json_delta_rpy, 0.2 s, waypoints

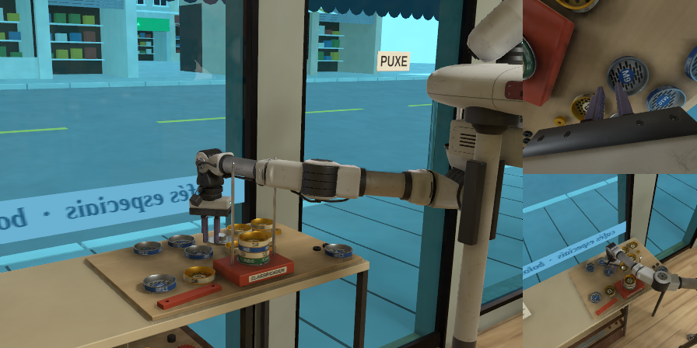R 785 394 67, -1 0 -100, 71 70 -1, 20. Base. Camera -511 1161 583, 79 -57 -21, -58 -81 1

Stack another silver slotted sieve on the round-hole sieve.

{"arm": {"position": {"x": -3.6, "y": 0.4, "z": -19.0}, "rotation": {"roll": 0.0, "pitch": -0.1, "yaw": 0.0}}, "base": {"forward": -0.1, "left": 0.1, "turn_left": 0.0}}
